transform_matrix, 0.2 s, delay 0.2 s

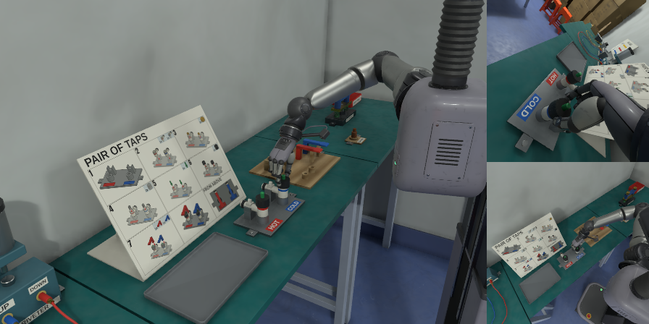R 392 -167 82, 1 1 -100, 41 91 1, 19, tips 10 17 105, 15 59 106, 6 37 58, -8 36 51. Base. Camera 228 861 639, 23 -87 -43, -97 -25 -3
matrix: -0.914 0.406 0.009 0.392 0.406 0.914 0.011 -0.167 -0.004 0.014 -1.000 0.082; gripper: 0.019; thumb: 0.010 0.017 0.105; index: 0.015 0.059 0.106; middle: 0.006 0.037 0.058; ring: -0.008 0.036 0.051
base: 0.000 0.000 0.000

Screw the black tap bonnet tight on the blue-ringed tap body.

matrix: -0.913 0.407 0.010 0.392 0.407 0.913 0.010 -0.167 -0.005 0.013 -1.000 0.083; gripper: 0.026; thumb: 0.015 0.012 0.105; index: 0.012 0.064 0.106
